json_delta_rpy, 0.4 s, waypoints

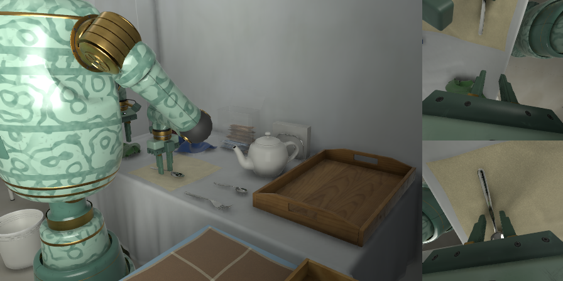R 368 16 18, 0 0 -100, 100 -1 0, 30. L 313 181 113, 1 0 -100, -100 0 -1, 30. Base. Camera -334 -904 495, 68 66 -31, 68 -73 -5

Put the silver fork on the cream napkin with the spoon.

{"right": {"position": {"x": -3.2, "y": -11.5, "z": 29.8}, "rotation": {"roll": 0.0, "pitch": -0.1, "yaw": 0.0}}, "left": {"position": {"x": 0.0, "y": -0.2, "z": 0.1}}, "base": {"forward": 0.2, "left": 0.0, "turn_left": 0.0}}
